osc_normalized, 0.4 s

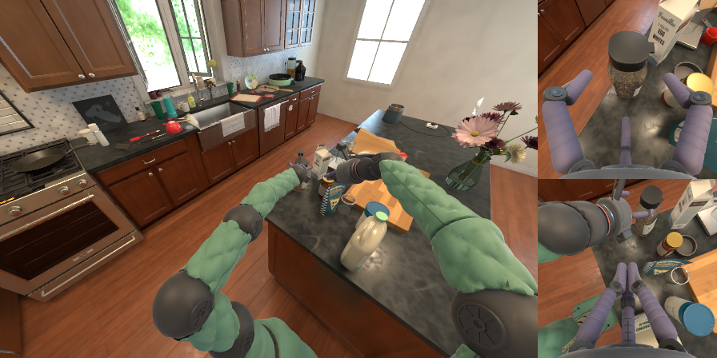R 594 242 345, 25 66 -71, 93 2 36, 4. L 702 438 201, 73 38 -57, 65 -64 41, 102. Camera 38 59 811, 55 50 -67, 67 -74 0

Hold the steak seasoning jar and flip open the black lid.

[0.009, 0.002, -0.009, 0.000, 0.000, 0.000, 0.86, 0.176, 0.091, -0.164, -0.001, 0.001, 0.013, -1.00]
